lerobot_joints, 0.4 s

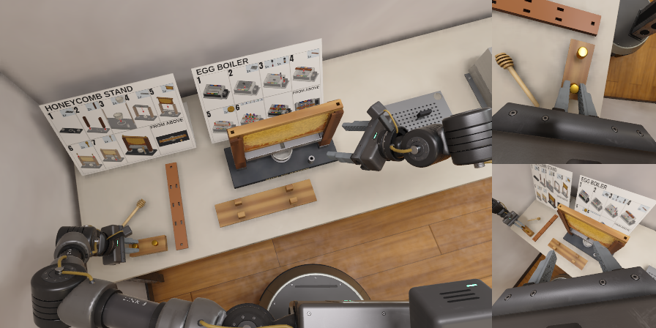R joints 105 18 -83 122 -61 -13 136, 477 51 467, 35 60 -72, 86 -50 0, 70. L joints 69 80 -126 72 -30 32 11, 294 646 58, 6 -34 -94, -98 -17 0, 16. Torso joints 855. Base. Camera 146 231 1284, 32 4 -95, 0 -100 -5
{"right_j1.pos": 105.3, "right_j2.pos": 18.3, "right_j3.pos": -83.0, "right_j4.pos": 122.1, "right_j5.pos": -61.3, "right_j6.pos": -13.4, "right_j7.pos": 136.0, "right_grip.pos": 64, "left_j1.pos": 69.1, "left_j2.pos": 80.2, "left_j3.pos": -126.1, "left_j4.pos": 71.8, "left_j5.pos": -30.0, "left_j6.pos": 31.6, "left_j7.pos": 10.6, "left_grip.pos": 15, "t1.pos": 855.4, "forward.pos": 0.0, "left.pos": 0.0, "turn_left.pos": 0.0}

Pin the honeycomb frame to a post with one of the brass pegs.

{"right_j1.pos": 105.2, "right_j2.pos": 18.4, "right_j3.pos": -83.0, "right_j4.pos": 122.0, "right_j5.pos": -61.3, "right_j6.pos": -13.3, "right_j7.pos": 135.8, "right_grip.pos": 64, "left_j1.pos": 82.1, "left_j2.pos": 86.0, "left_j3.pos": -120.4, "left_j4.pos": 77.6, "left_j5.pos": -50.5, "left_j6.pos": 28.3, "left_j7.pos": 6.0, "left_grip.pos": 1, "t1.pos": 855.4, "forward.pos": 0.0, "left.pos": 0.0, "turn_left.pos": 0.0}
